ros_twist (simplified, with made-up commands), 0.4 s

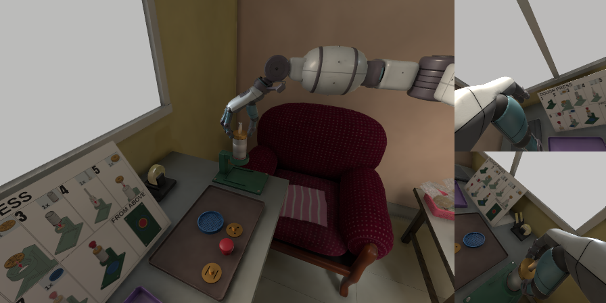R 528 -712 220, -1 1 -100, 99 12 0, 46, tips 22 25 153, 35 91 155, 9 91 154. L 761 -53 504, 0 0 -100, -100 0 0, 119, tips 22 14 152, 30 -130 154, 6 -130 154. Camera 473 1 584, 12 -84 -53, -99 -14 -1

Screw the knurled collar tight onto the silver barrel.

right_twist: {linear: {x: 0.000, y: 0.000, z: 0.000}, angular: {x: -0.01, y: 0.00, z: -1.35}}
right_gripper: {position: 0.031}
right_thumb: {thumb_x: 0.000, thumb_y: 0.000, thumb_z: 0.000}
right_index: {index_x: 0.000, index_y: 0.000, index_z: 0.000}
right_middle: {middle_x: 0.000, middle_y: 0.000, middle_z: 0.000}
left_twist: {linear: {x: 0.000, y: 0.000, z: 0.000}, angular: {x: 0.00, y: 0.00, z: 0.00}}
left_gripper: {position: 0.119}
left_thumb: {thumb_x: 0.000, thumb_y: 0.000, thumb_z: 0.000}
left_index: {index_x: 0.000, index_y: 0.000, index_z: 0.000}
left_middle: {middle_x: 0.000, middle_y: 0.000, middle_z: 0.000}
